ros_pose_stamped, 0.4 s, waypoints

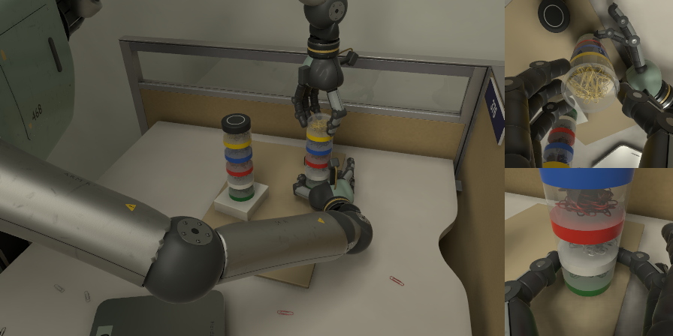R 620 106 39, -7 98 -19, 99 9 6, 51, tips 0 -36 144, 23 78 145, 0 32 146, -23 77 145. L 617 114 180, 0 0 -100, 51 -86 0, 53, tips 0 37 145, 23 -27 147, 0 -34 147, -23 -22 146. Base. Camera 468 -632 609, 0 81 -59, 100 -4 -5
right_pose: {position: {x: 0.6203, y: 0.1063, z: 0.0388}, orientation: {x: -0.507, y: -0.583, z: -0.446, w: 0.451}}
right_gripper: {position: 0.0506}
right_thumb: {thumb_x: 0.0000, thumb_y: -0.0358, thumb_z: 0.1442}
right_index: {index_x: 0.0230, index_y: 0.0782, index_z: 0.1446}
right_middle: {middle_x: 0.0000, middle_y: 0.0324, middle_z: 0.1465}
right_ring: {ring_x: -0.0230, ring_y: 0.0774, ring_z: 0.1451}
left_pose: {position: {x: 0.6169, y: 0.1138, z: 0.1805}, orientation: {x: 0.965, y: 0.262, z: 0.001, w: 0.002}}
left_gripper: {position: 0.0527}
left_thumb: {thumb_x: 0.0000, thumb_y: 0.0368, thumb_z: 0.1449}
left_index: {index_x: 0.0230, index_y: -0.0272, index_z: 0.1466}
left_middle: {middle_x: 0.0000, middle_y: -0.0336, middle_z: 0.1465}
left_ring: {ring_x: -0.0230, ring_y: -0.0219, ring_z: 0.1465}
base: {forward: 0.0000, left: 0.0000, turn_left: 0.000}

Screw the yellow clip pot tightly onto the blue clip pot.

right_pose: {position: {x: 0.6200, y: 0.1062, z: 0.0383}, orientation: {x: -0.506, y: -0.584, z: -0.447, w: 0.451}}
right_gripper: {position: 0.0361}
right_thumb: {thumb_x: 0.0000, thumb_y: -0.0063, thumb_z: 0.1348}
right_index: {index_x: 0.0230, index_y: 0.0779, index_z: 0.1448}
right_middle: {middle_x: 0.0000, middle_y: -0.0138, middle_z: 0.1262}
right_ring: {ring_x: -0.0230, ring_y: 0.0775, ring_z: 0.1450}
left_pose: {position: {x: 0.6183, y: 0.1145, z: 0.1797}, orientation: {x: 0.990, y: -0.139, z: 0.002, w: 0.001}}
left_gripper: {position: 0.0383}
left_thumb: {thumb_x: 0.0000, thumb_y: 0.0242, thumb_z: 0.1429}
left_index: {index_x: 0.0230, index_y: -0.0183, index_z: 0.1447}
left_middle: {middle_x: 0.0000, middle_y: -0.0280, middle_z: 0.1455}
left_ring: {ring_x: -0.0230, ring_y: -0.0160, ring_z: 0.1444}
base: {forward: -0.0001, left: 0.0001, turn_left: 0.000}
